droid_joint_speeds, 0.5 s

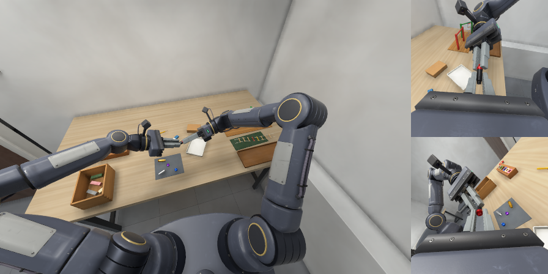R joints 3 44 9 92 52 72 97, 456 25 191, -25 94 -24, 74 2 -68, 15. L joints 57 42 73 116 -1 30 106, 446 64 192, 23 -85 -47, -97 -26 0, 13. Torso joints 425. Camera 50 -10 676, 65 -9 -76, -14 -99 0

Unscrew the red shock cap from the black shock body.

[0.23, 0.04, 0.34, 0.00, -0.20, -0.14, -1.87, 1.00, 0.00, 0.00, 0.00, 0.00, 0.00, 0.00, 0.00, 1.00, 0.000]
